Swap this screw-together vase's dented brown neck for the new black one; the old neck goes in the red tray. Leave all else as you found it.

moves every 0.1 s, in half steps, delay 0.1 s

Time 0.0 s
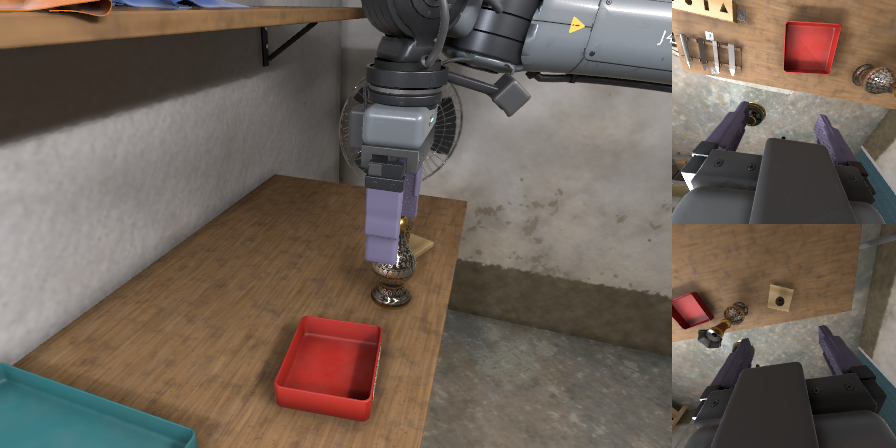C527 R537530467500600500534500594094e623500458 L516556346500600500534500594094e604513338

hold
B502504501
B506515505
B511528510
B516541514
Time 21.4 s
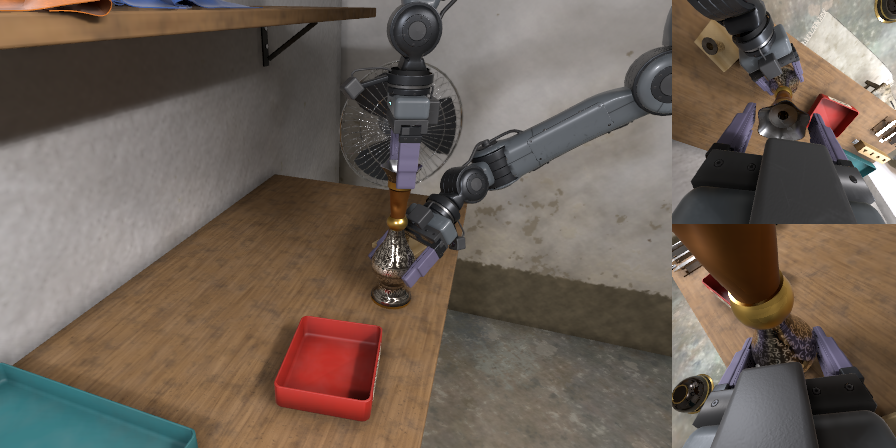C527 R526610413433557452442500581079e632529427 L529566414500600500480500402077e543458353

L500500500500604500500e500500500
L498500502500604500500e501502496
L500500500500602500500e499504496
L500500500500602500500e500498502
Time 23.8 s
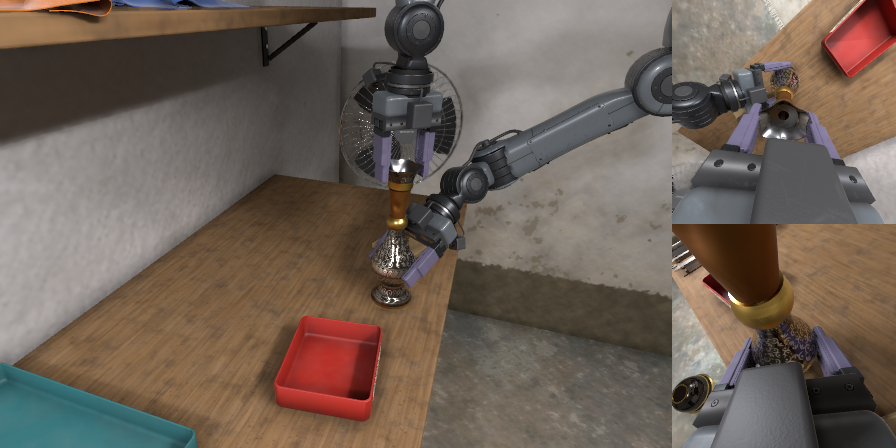C527 R526610413433557452442500581079e632529427 L529566414500600500416500446062e543467349

L498500500500396502500
L498500500500396502500
L498500500500396500500
L498500500500396500500
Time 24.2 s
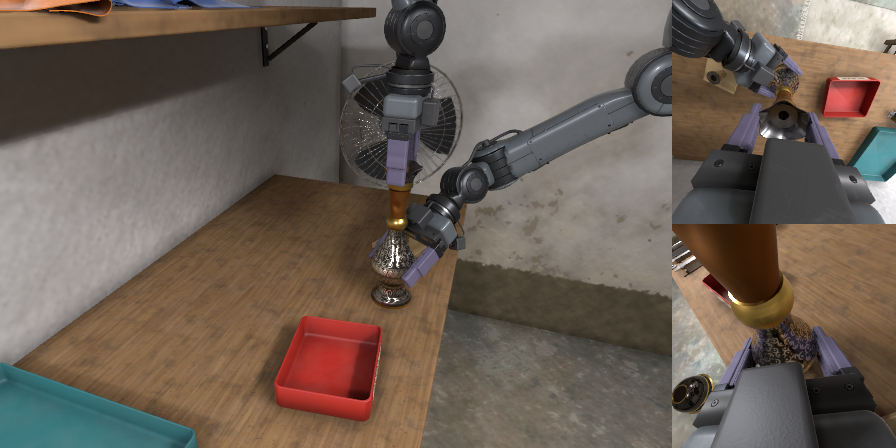C527 R526610413434558452442500581079e632529427 L529566414500600500480500402062e544473347

L500500500498396500500
L500500500498398500500e506508499
R500500500 L500500500500398500500
L498498498500396500500e498500500
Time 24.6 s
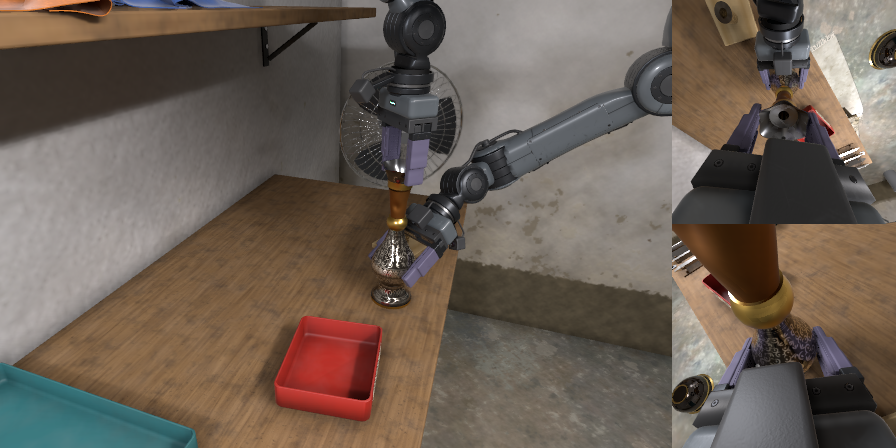C527 R526610413433557452442500581079e632529427 L529566414500600500556500417062e545476347

L500498500500396500500e497492505
L500498500500396500500e499496504
L500498500500396500500e500498502
L500498500500396500500e500498500
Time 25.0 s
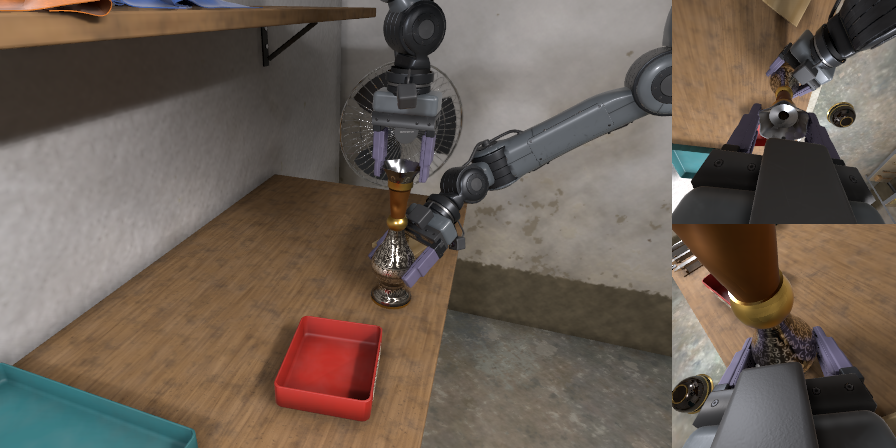C527 R526610413433557452442500581079e632529427 L529566414500600500598500483062e545475347

L500498500500396500500
L500498500500396500500e500502502
L500498500500396500500e496494499
L500498500500396500500e498496500
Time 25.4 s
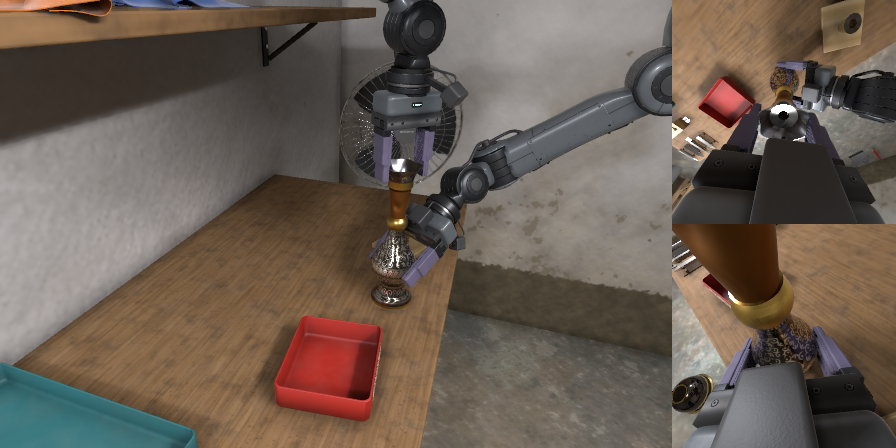C527 R526610413433557452442500581079e632529427 L529566414500600500581500559062e545475347

L500498498500396500500
L500498500500396500500
L500498500500404500500
L500498500500442500500
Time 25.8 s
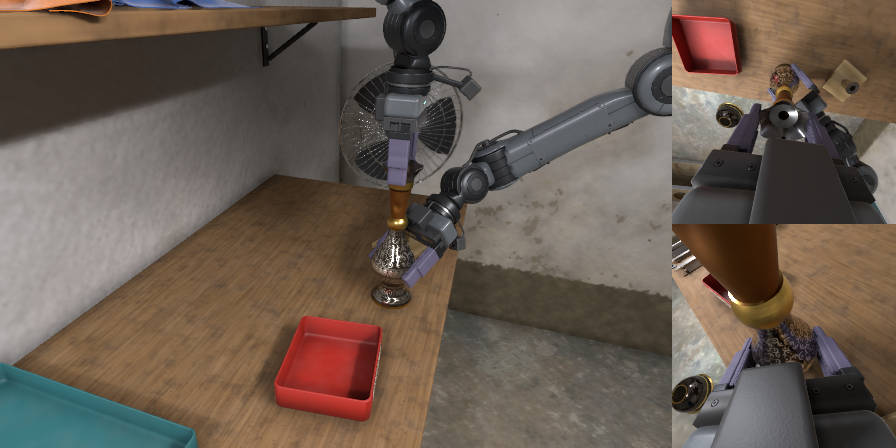C527 R526610413433557452442500581079e632529427 L529566414500600500517500599062e546478347

L500498500500480500500
hold
hold
L500498500500504500514
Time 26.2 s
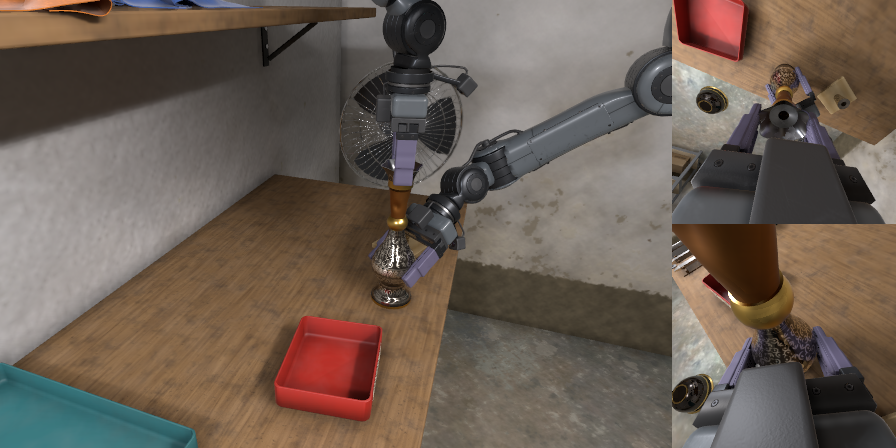C527 R526610413433557452442500581079e632529427 L529566414500600500508500600062e546479347

L500498500500508500500
L500500500500516500500
L500500500500528500500
L500500498500560500500
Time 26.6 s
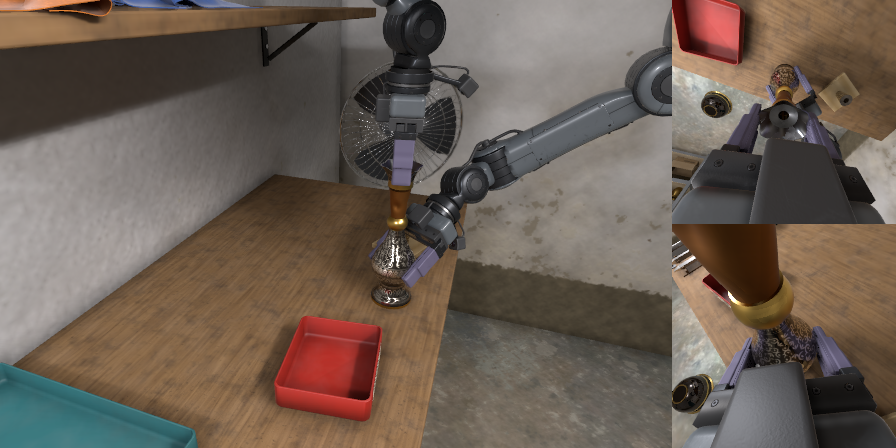C527 R526610413433557452442500581079e632529427 L529566414500600500521500598072e546478347

L500500498500590500500e490478500
L498500500500600500500
L500500502500602500500
L500500502500604500500
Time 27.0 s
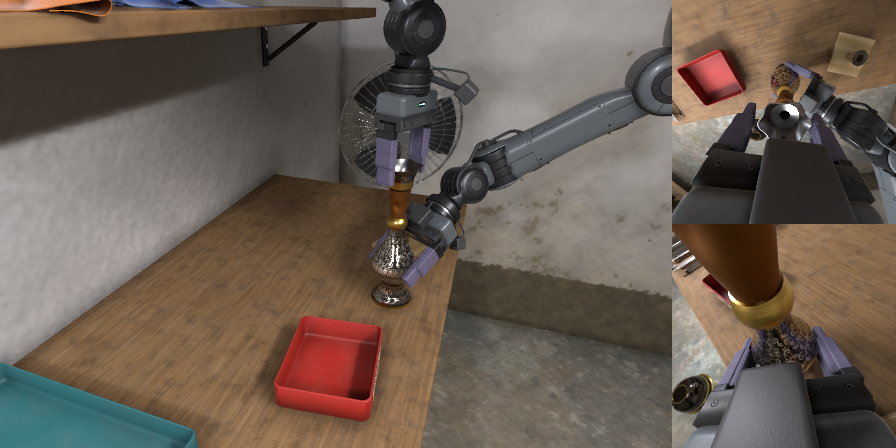C527 R526610413433557452442500581079e632529427 L529566414500600500581500559076e544474347

L500500500500604500500
L500500500500604500500
L498500498500602500500
L500500500500602500500e494468509
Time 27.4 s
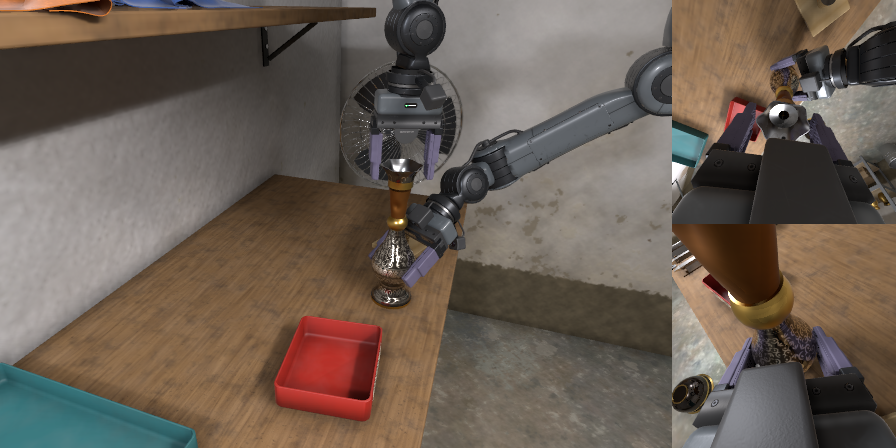C527 R526610413433557452442500581079e632529427 L529566414500600500599500483076e543469348

L500500500500604500500
L500498500500604500500
L498498500500602500500
L498500500500602500500
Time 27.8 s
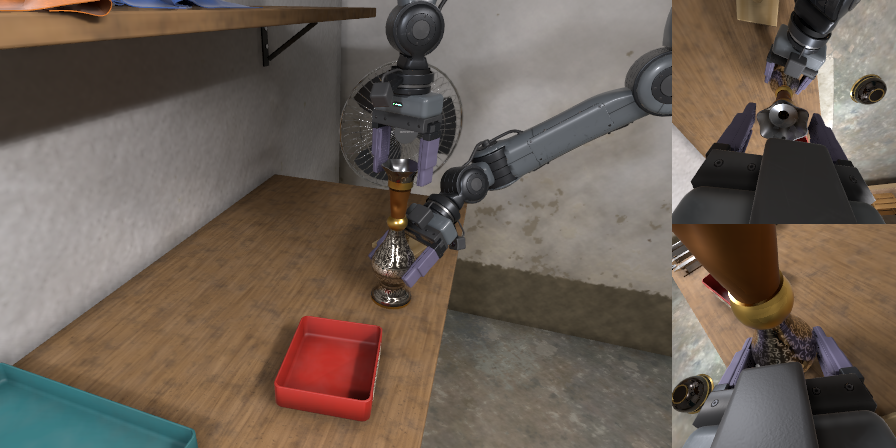C527 R526610413433557452442500581079e632529427 L529566414500600500557500418076e542463350

L500500500500604500500
L500500500500604500500
L500500500500604500500e502480511
L500500500500602500500e501494504
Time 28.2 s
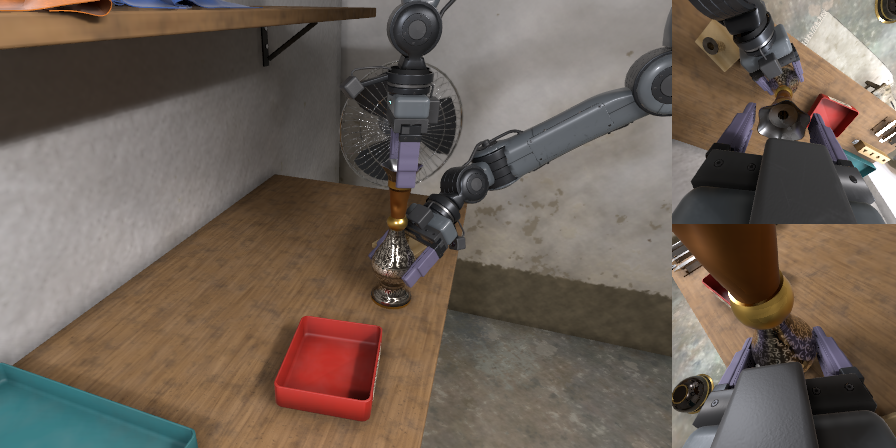C527 R526610413433557452442500581079e632529427 L529566414500600500480500402076e543458353

L500500500500602500500e500504500
L498500500500604500500e500502500
L498500500500604500500e500500500
L500498500500604500500e499500496
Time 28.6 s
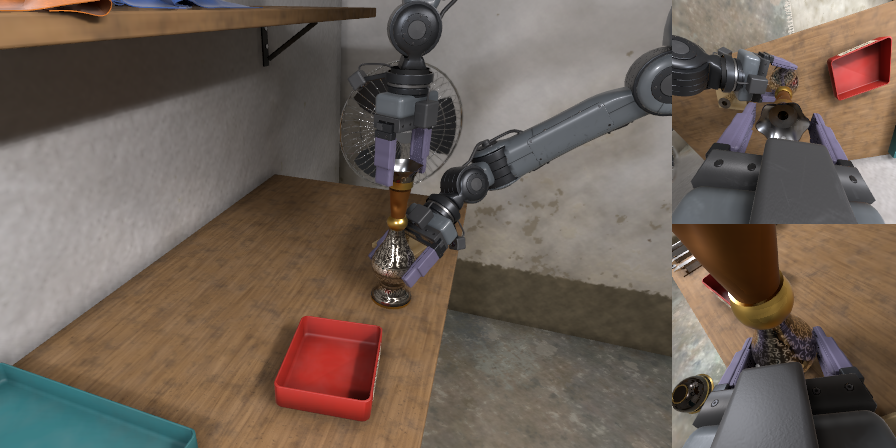C527 R526610413433557452442500581079e632529427 L528566414500600500416500445076e543458353

L500498500500604500500e499500496
L498500500500604500500e500498500
L498500500500604500500e500500500
L500500500500604498500e500500500
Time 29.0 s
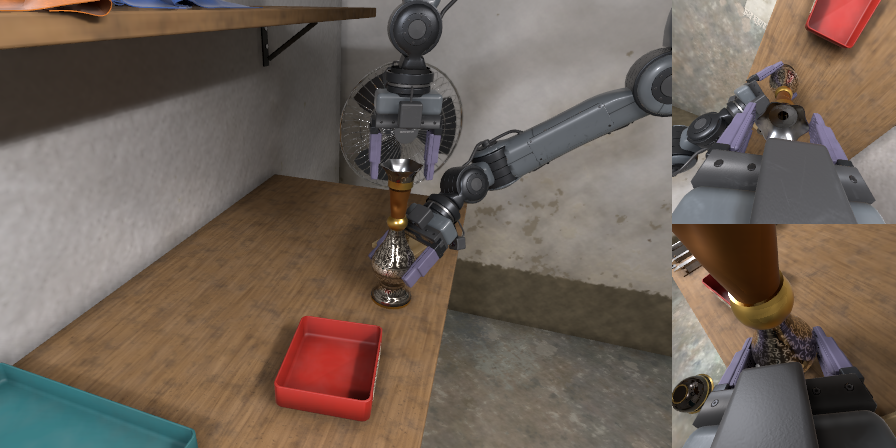C527 R526610413433558452442500581079e632529427 L529566414500600500403500522076e543458352

L500500500500596498500e500498500
L500500500500558500500
L500500500500520500500
L500500500
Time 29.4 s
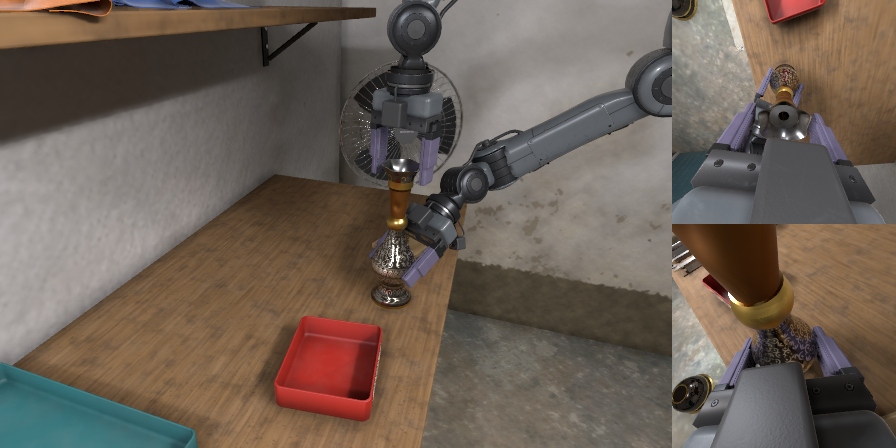C527 R526610413433558452442500581079e632530426 L529566414500600500423500564076e543457353

hold
L500500500500498500460
L500500500500496500460
L500500500500492500460
L498500500500484500500
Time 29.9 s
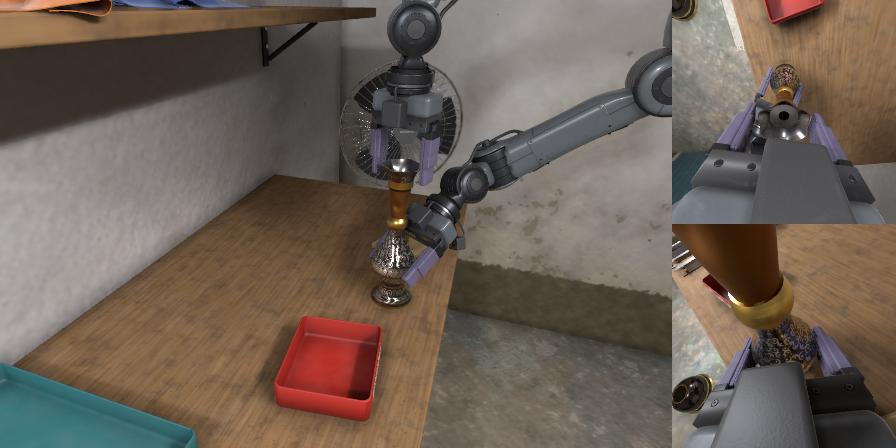C527 R526610413433558452442500581079e632530426 L529566414500600500422500562076e543457353

L498500500500472500500
L500498500500442500460
L500498500500412502490
L500498500500398500490
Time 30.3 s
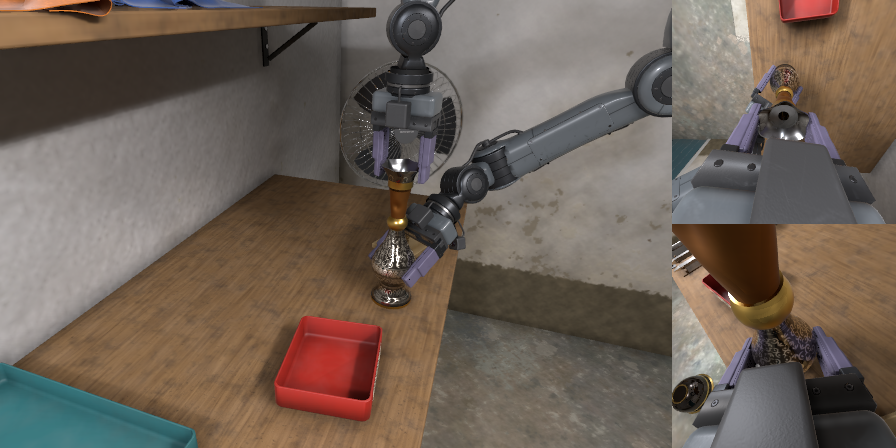C527 R526610413433558452442500581079e632530426 L529566414500600500405500532063e542461351

L498498500500396500490
L498498500500398500500
L500498502500398502500
L498498502500396502500
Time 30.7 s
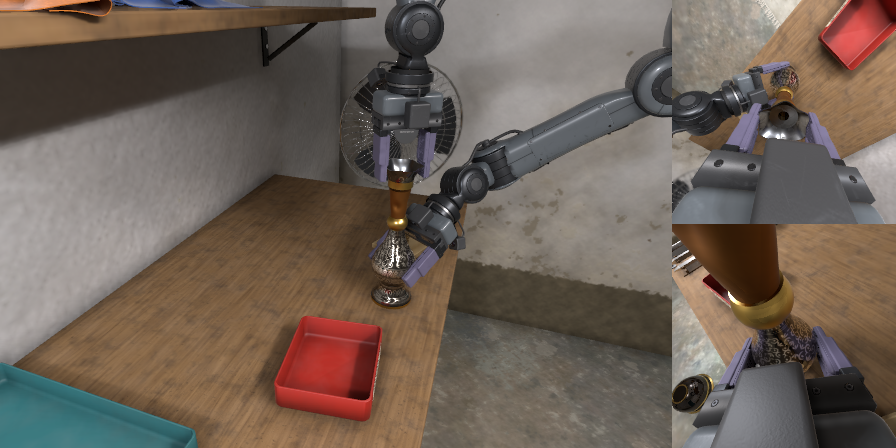C527 R526610413433558452442500581079e632530426 L529566414500600500411501455063e543467349

L498498500500396500500
L498498500500396500500
L498498500498396500500
L498498500498398500500
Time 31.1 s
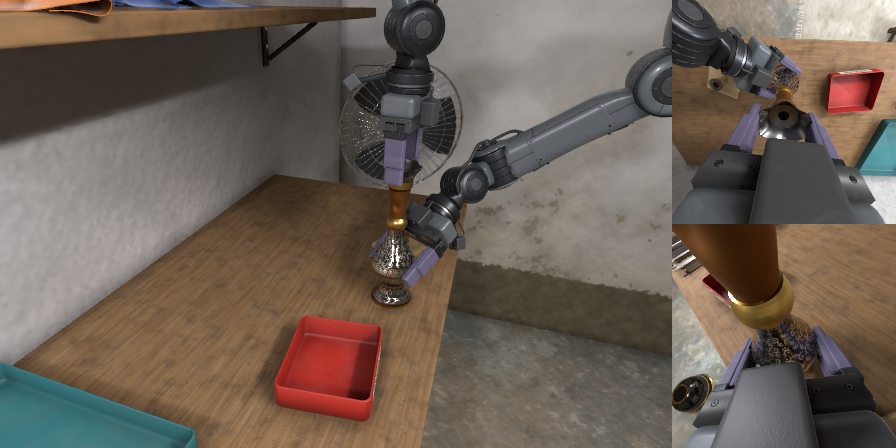C527 R526610413433558452442500581079e632530426 L529566414500600501471501404063e544472347

L500498500498398500500
L500498500498396500500e506508501
L500498500498396500500e502496500
L500498498498396500500e500496502
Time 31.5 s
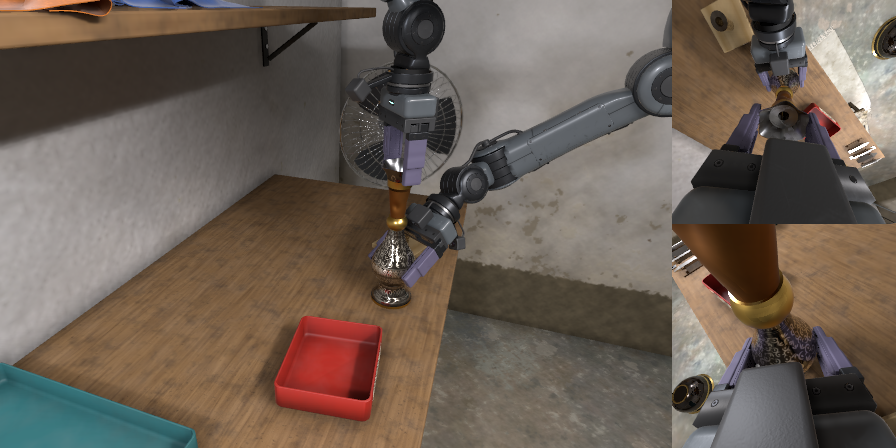C527 R526610413433557452442500581079e632529427 L529566414500600500548500412063e544475347

L500498498498396500500e500498502
L500498498498396500500e502498502
L500498500498396500500e504498503
L500498500500396500500e500496502
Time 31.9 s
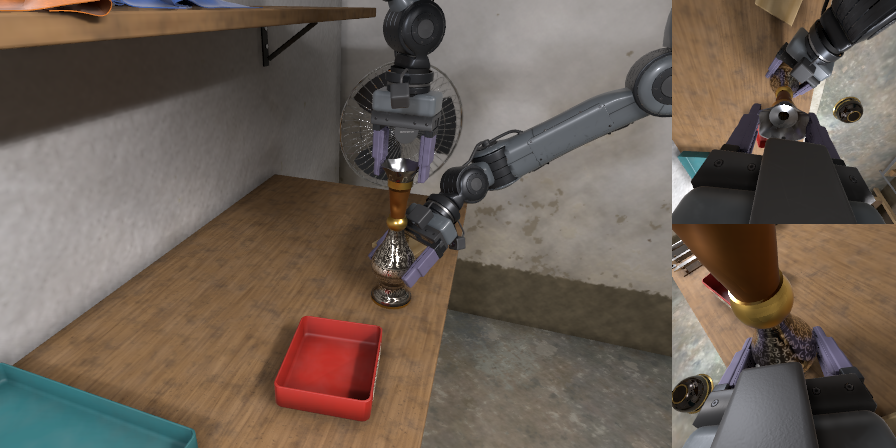C527 R526610412433557453442500581079e632529426 L528566414500600500596500473063e545474347

L500498500500398500500
L500498500500398500500e498498498
L500498500500396500500
L500496500500396500500e498498498
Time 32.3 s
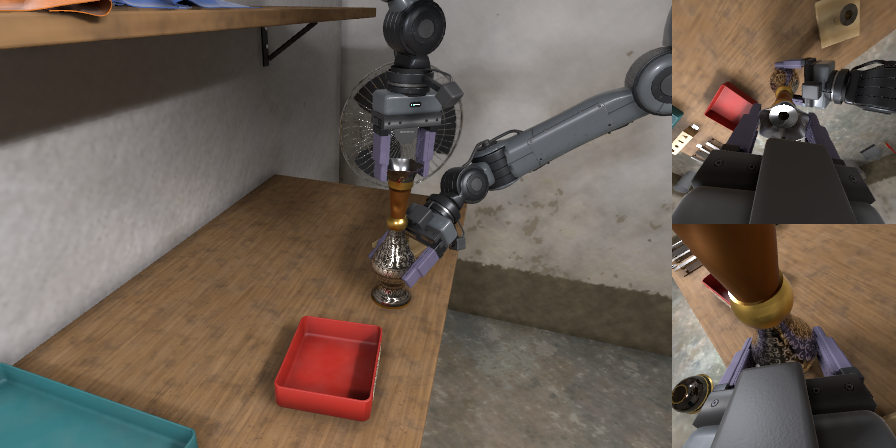C527 R526610413433557452442500581079e632529427 L529566414500600500587500549063e545475347

L500496498500396500500
L498496500500396500500
L500496500500404500500
L500496500500440500500
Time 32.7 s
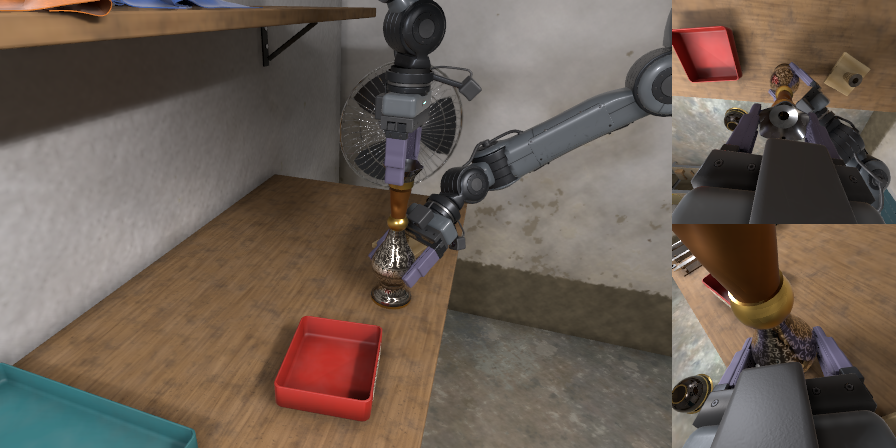C527 R526610413433557452442500581079e632529426 L529565414500600500526500597063e546478347

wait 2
L500496500500500500500
hold
L500500500
hold
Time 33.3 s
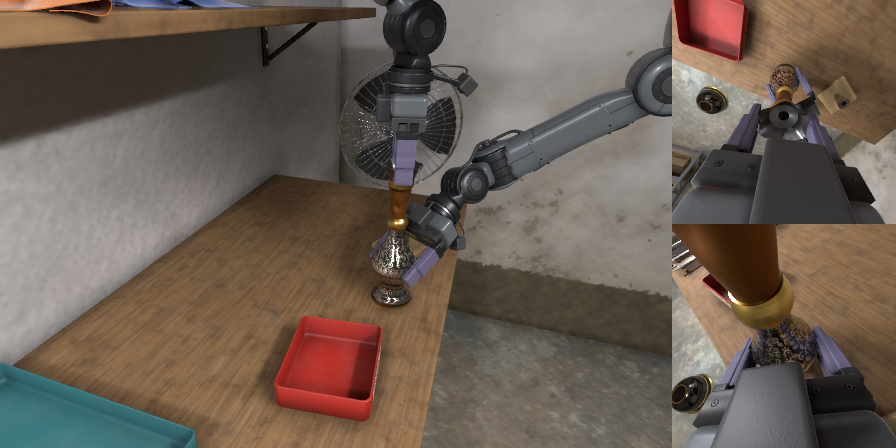C527 R526610413433557453442500581079e632529426 L529565414500600500508500600063e546478346

L500500500
hold
L500500500500500500513
L500498500500502500500
L500498500500506500500
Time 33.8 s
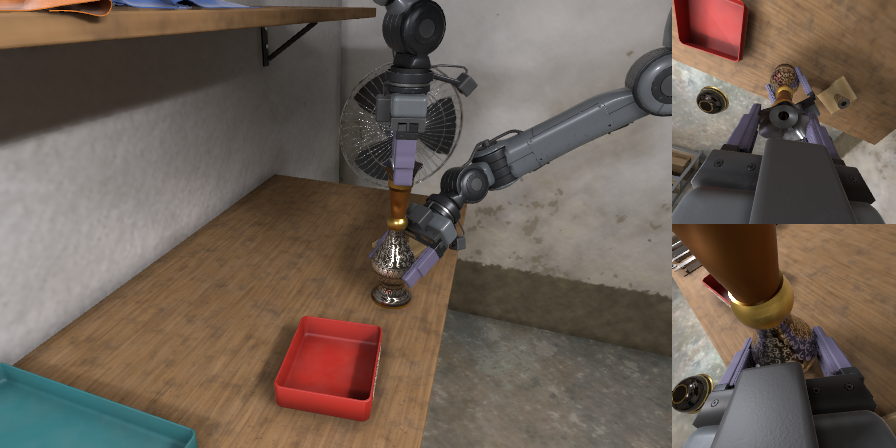C527 R526610413433557452442500581079e632529427 L529566414500600500509500600063e546478347

L500498500500514500500
L500502500500524500500
L500502502500552500500
L500500502500584500500
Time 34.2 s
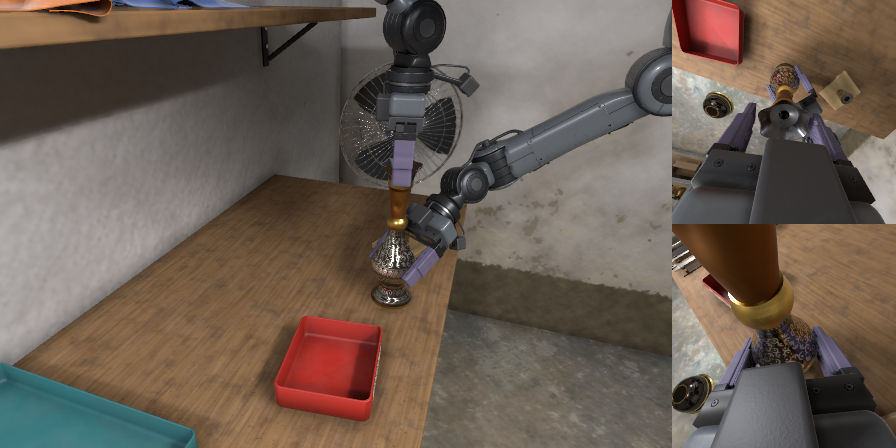C527 R526610413433557452442500581079e632529427 L529566414500600500525500597076e546477347

L500498500500600500500
L500500500500602500500
L498500500500604500500
L500500500500604498500e493474505
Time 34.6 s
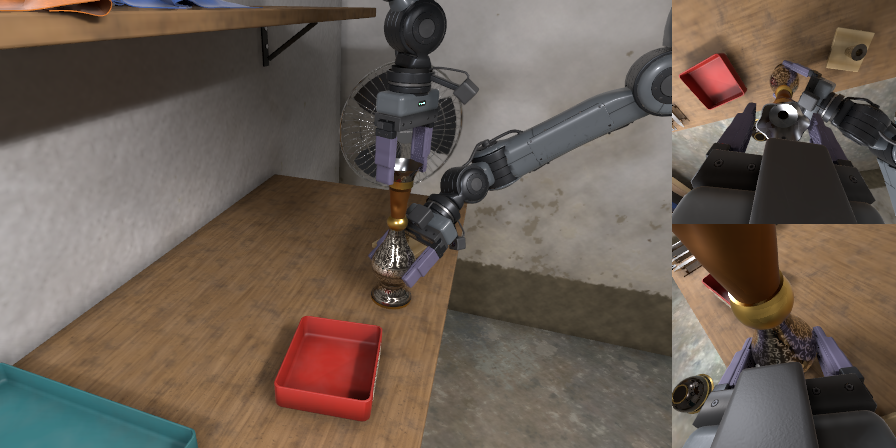C527 R526610413433557452442500581079e632529427 L529566415500600500584500554076e544473348

L500500500500604500500
L498500500500604500500
L500500500500602500500
L500498500500602500500
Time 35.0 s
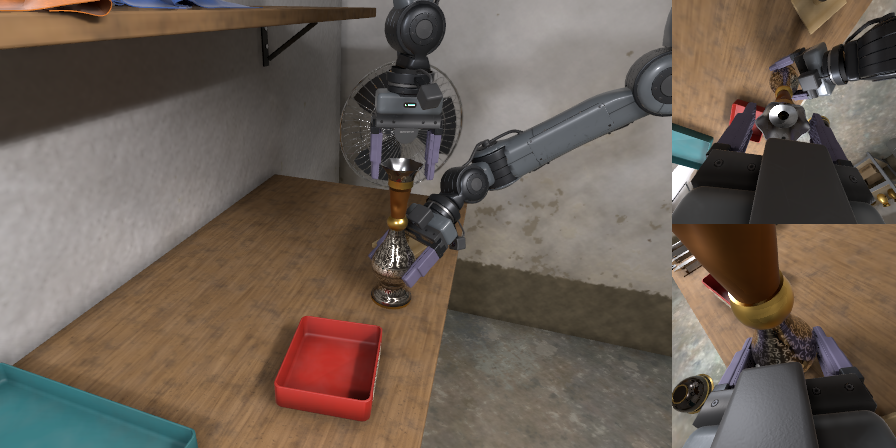C527 R526610413433557452442500581079e632529426 L529566414500600500597500477076e543468349

L500498500500604500500
L500498500500604500500e496468509
L500500500500602500500
L498500500500602498500
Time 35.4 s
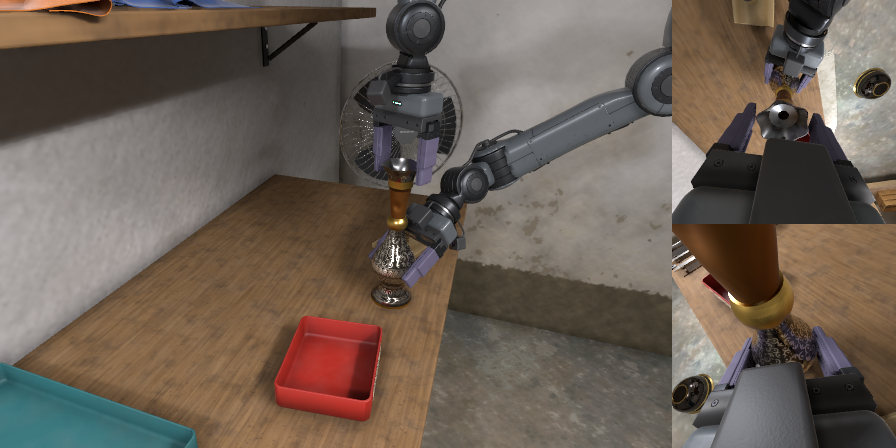C527 R526610413433557452442500581079e632529426 L529565414500600500551500414076e542462351

L498500500500604498500
L500500500500604500500
L500500500500602500500e502492500
L500500500500602500500e500504498
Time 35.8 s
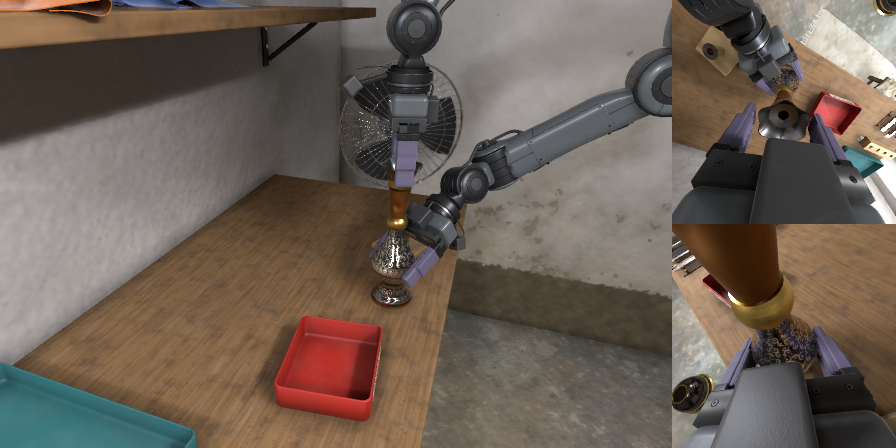C527 R526610413433557452442500581079e632529426 L529566414500600500474500403076e543458353

L498500500500604500500e500498500
L500500500500604500500e500496498
L500498500500602500500e500500500
L500498500500604500500e500500500
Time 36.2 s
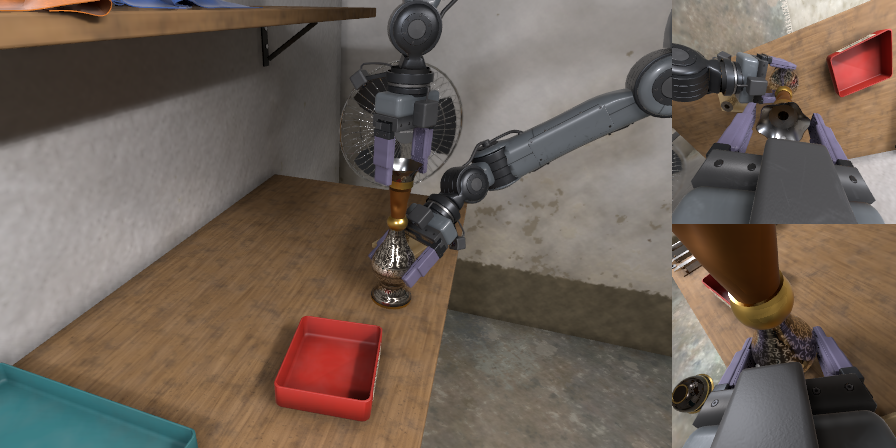C527 R526610413433557452442500581079e632529426 L529566414500600500413500451076e543458353

L498500500500604500500e500498500
L498502500500604498500e501500496
L500500500500604498500e500498500
L500500500500600500500e500498498
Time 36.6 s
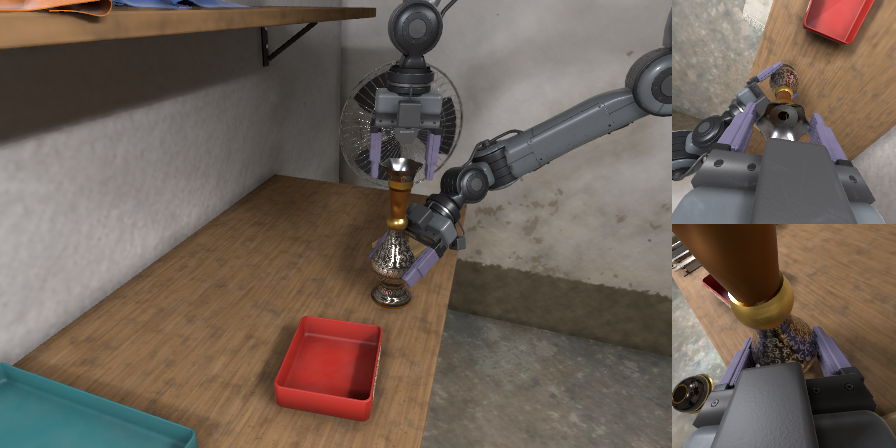C527 R526610413433557452442500581079e632529427 L529566414500600500404500528076e543457353

L500498502500568500500
L500500500500526500500
hold
hold
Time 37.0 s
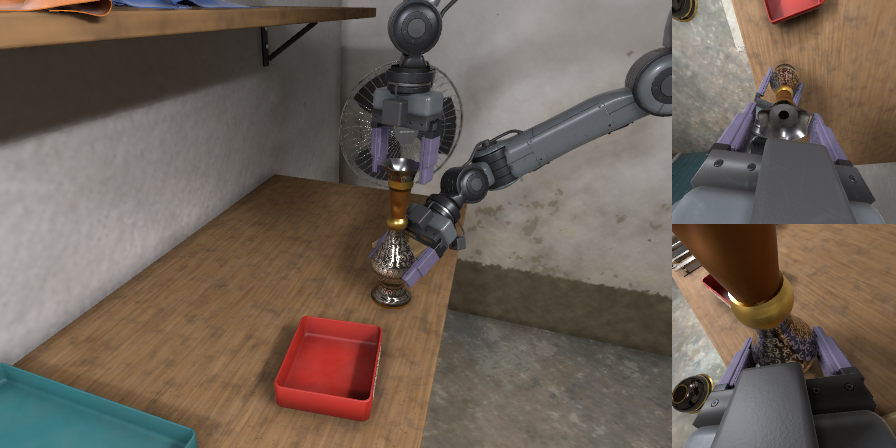C527 R526610413433558452442500581079e632529427 L529566414500600500423500564076e543457353

L500500500500496500460
L500500500500492500460
L498500500500484500460
L498498500500472500500
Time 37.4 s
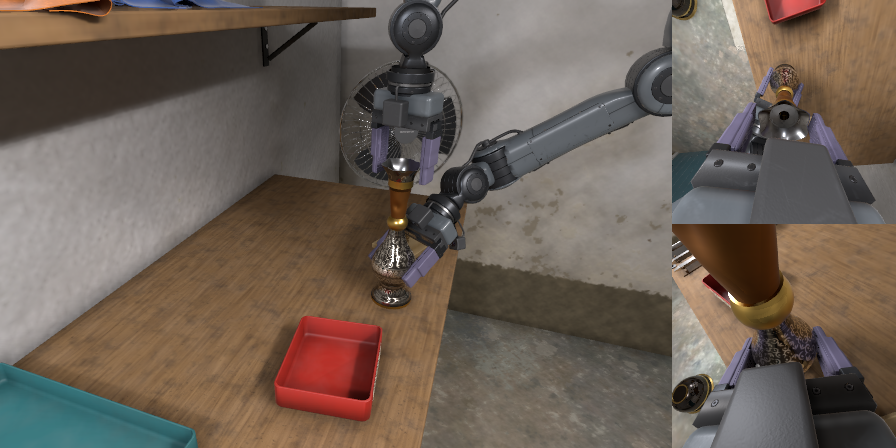C527 R526610413433558452442500581079e632529427 L529566414500600500420500560069e543457353

L500498500500442500460
L500498500500414500490
L500498500500402500490
L500498500500400500490
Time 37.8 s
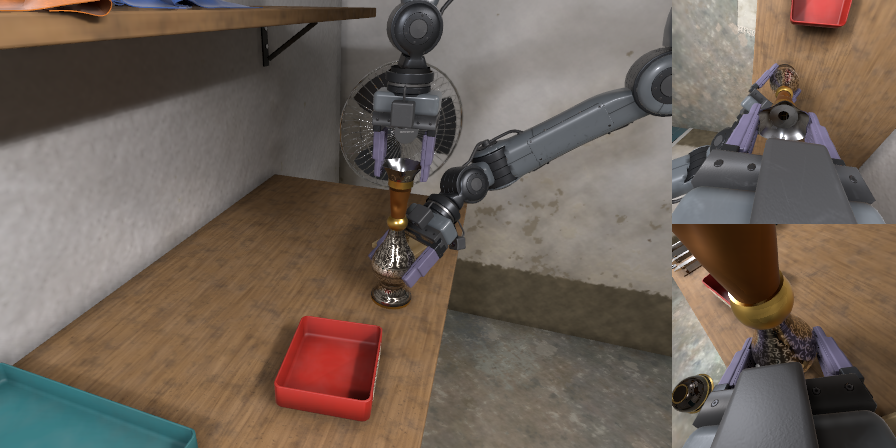C527 R526610413433557452442500581079e632529427 L529566414500600500401500514063e543462351

L500498500500398500500
L500498500500398500500
L498498502500400500500
L498498502500400500500
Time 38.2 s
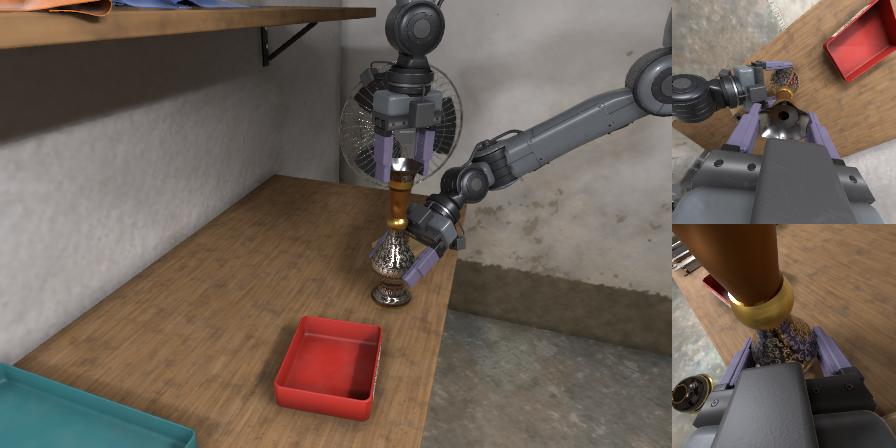C527 R526610413433558452442500581079e632529427 L529566414500600500420500440063e543468349

L500498500500398502500
L500498500500398500500
L498498500500400500500
L500498500500400500500
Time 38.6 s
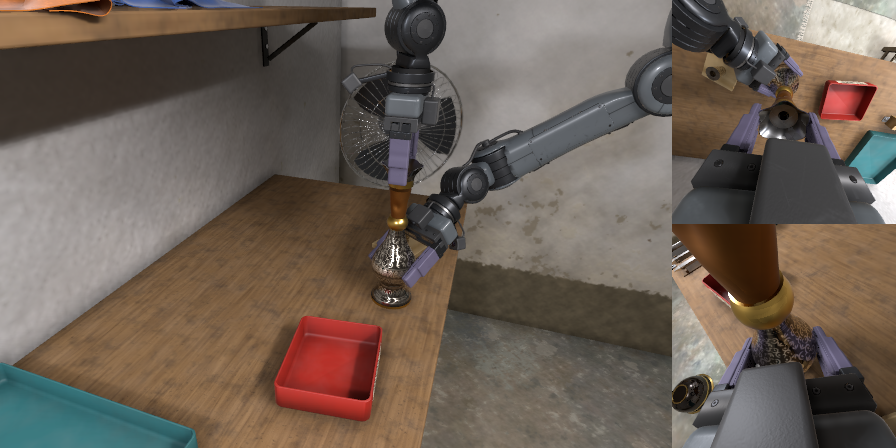C527 R526610413433558452442500581079e632529427 L529566414500600500486500401063e544473347

L500498500500398500500e502506500
L498496500500398500500e498496500
L500496500498400500500
L500496500498400500500e502498502
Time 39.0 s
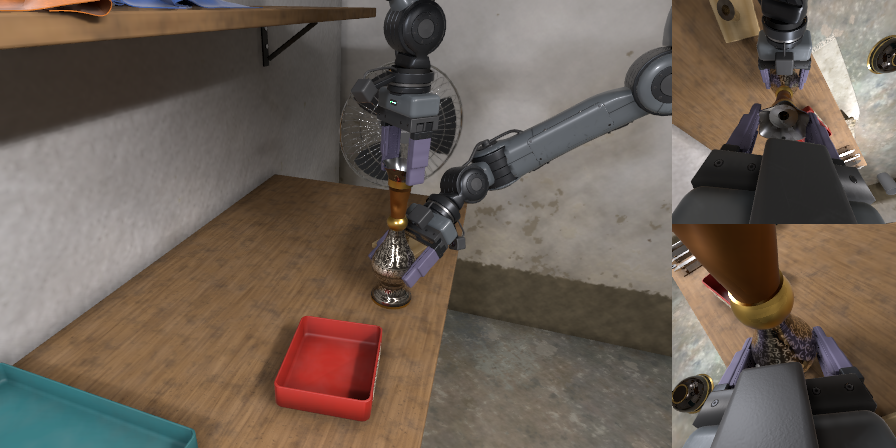C527 R526610413434558452442500581079e632529427 L529565414500600500559500419063e544475347

L500496500500400500500e498494502
L500496500500398500500e499498504
L500496500500398500500e500498502
L500496500500398500500e500500500
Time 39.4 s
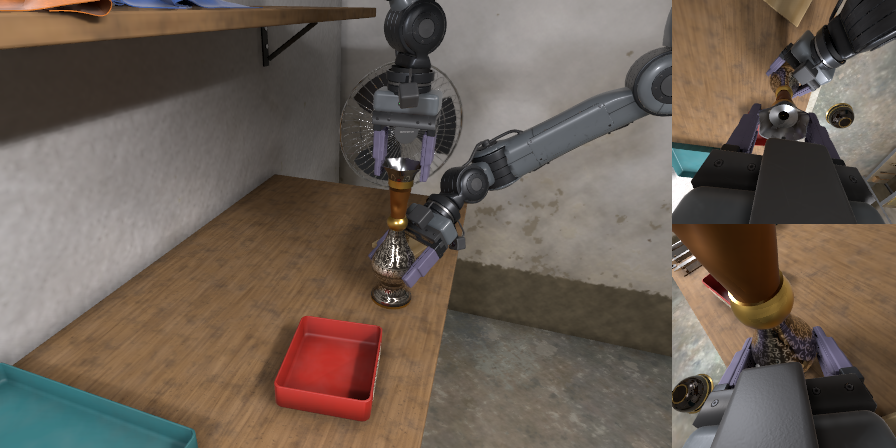C527 R526610413433557452442500581079e632529427 L529565414500600500599500484063e544474347

L500496500500398500500e498498500
L498496500500398500500e498498500
L500496500500398500500e500500502
L500496500500400500500e498496498
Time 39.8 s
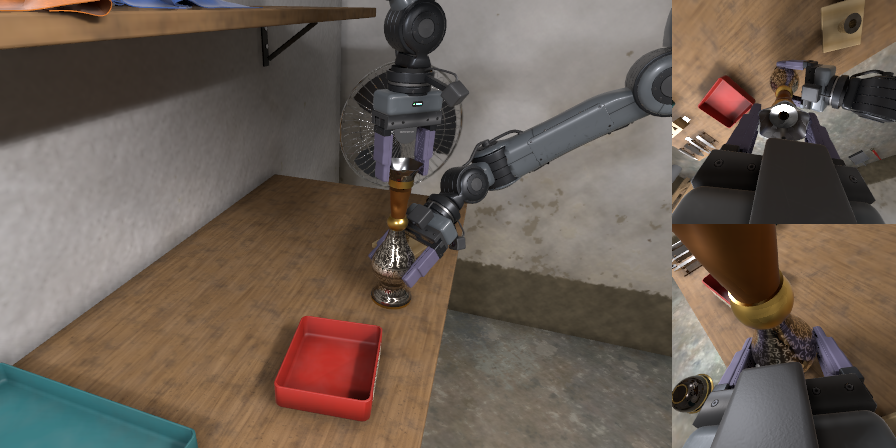C527 R526610413433557452442500581079e632529427 L529565414500600500581500558063e544474347

L500500500500400500500
L498498500500404500500e502508498
L500496500500428500500
L500492500500456500500
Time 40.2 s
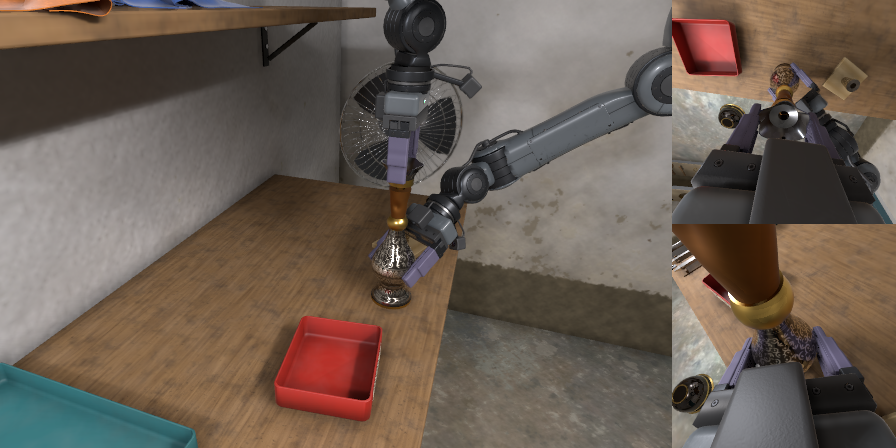C527 R526610413433557452442500581079e632529427 L529565414500600500522500598063e545475347

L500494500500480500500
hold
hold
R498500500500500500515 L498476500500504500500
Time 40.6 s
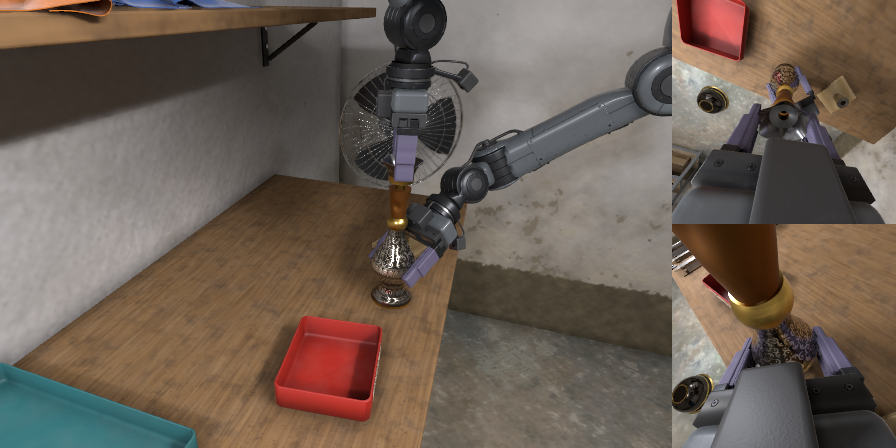C527 R526610413433557452442500581079e632529427 L529564414500600500508500600063e545475347

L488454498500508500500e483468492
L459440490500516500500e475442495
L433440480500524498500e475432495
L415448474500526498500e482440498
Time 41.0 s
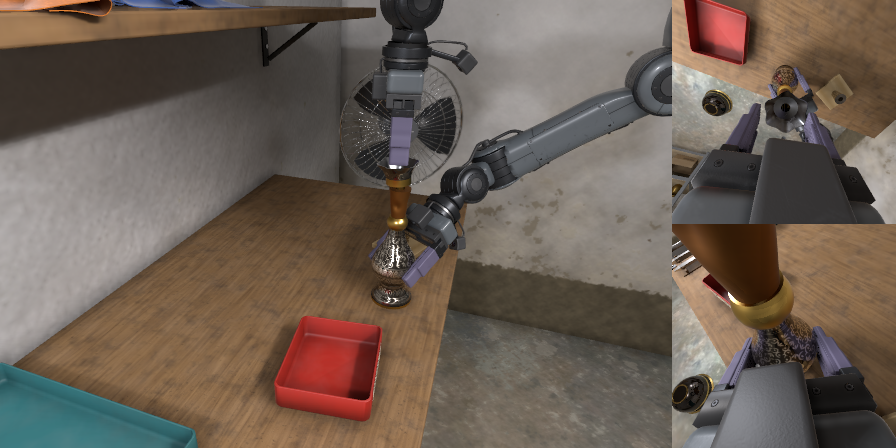C527 R526610413433557452442500581079e632529427 L523554413500600500518500598064e540465345

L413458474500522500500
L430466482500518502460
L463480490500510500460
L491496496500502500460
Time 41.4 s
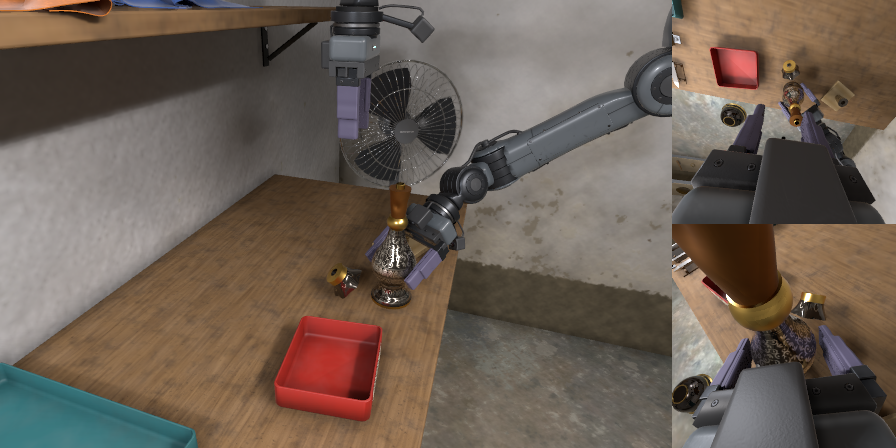C527 R526610412433557452442500581094e632529426 L506545409500600500533500595053e539458347

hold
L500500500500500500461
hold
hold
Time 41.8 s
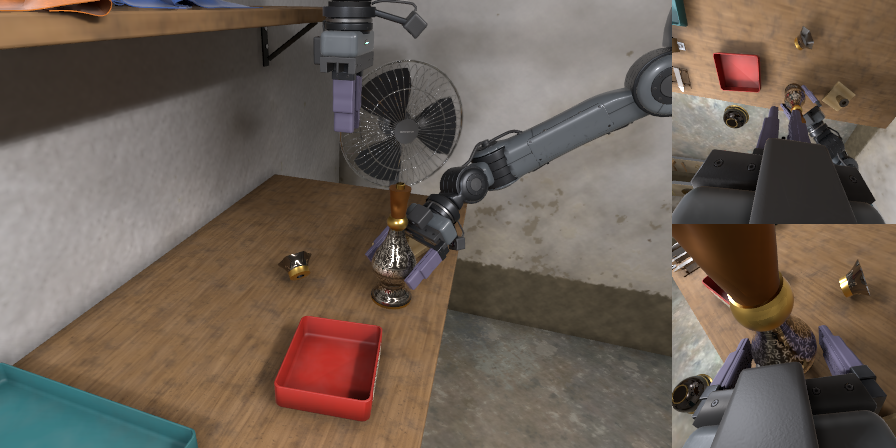C527 R526610412433557452442500581094e632529426 L506545408500600500533500594013e539458347

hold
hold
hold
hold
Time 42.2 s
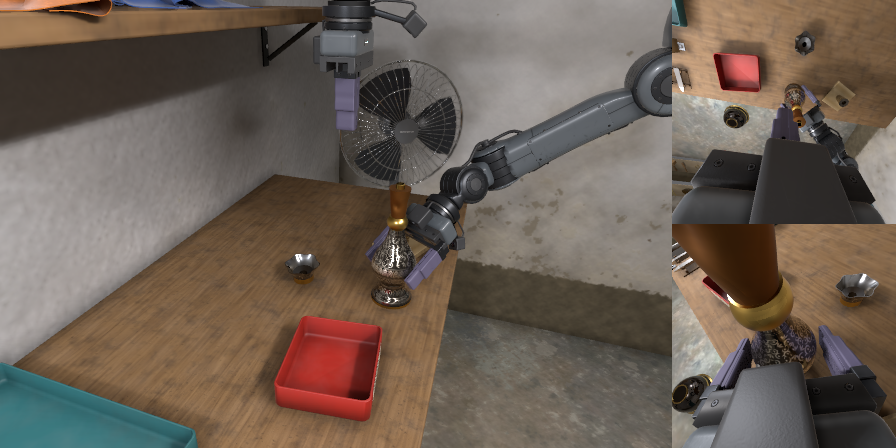C527 R526610413433557452442500581094e632529426 L506545408500600500533500594000e539458347

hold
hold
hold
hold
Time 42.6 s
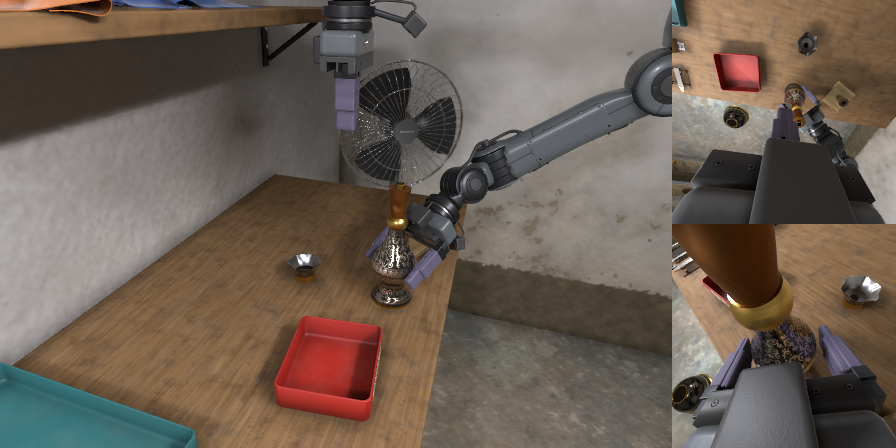C527 R526610413433557452442500581094e632529426 L506545408500600500533500594000e539458347

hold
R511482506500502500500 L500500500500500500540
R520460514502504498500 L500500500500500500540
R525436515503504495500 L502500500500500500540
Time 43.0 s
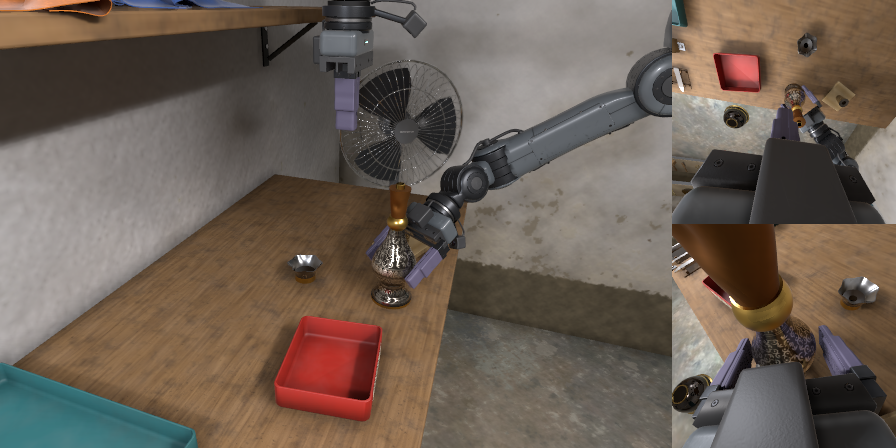C527 R528607414433558453443500582094e637530425 L506545408500600500533500594000e539458347

R521414515506504491500 L500500500500500500540
R511404508511504486500 L498500500500500500540
R497404495512506480500e514498470 L500500500500500500540
R484416489513506478500e487498473 L500500500500500500540
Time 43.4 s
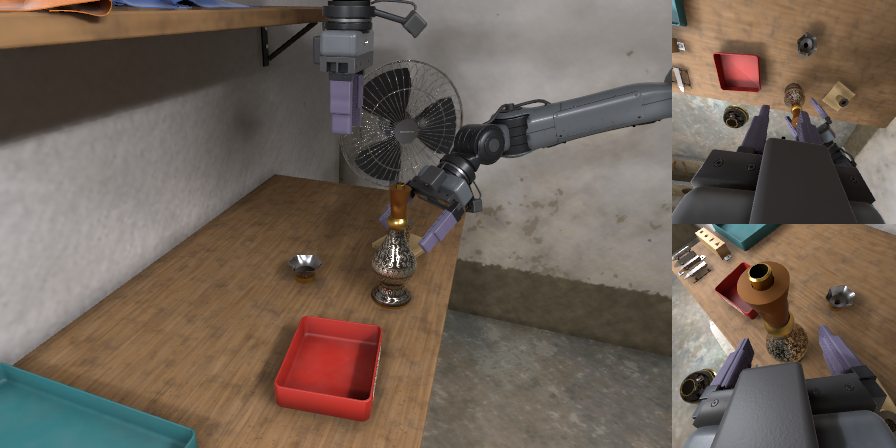C527 R532589416437567460446500584094e646530419 L506545408500600500533500594055e539458347

R479434485515504479500e471500484
R478454489512502482500e465500491
R484470490509502486500
R491484494
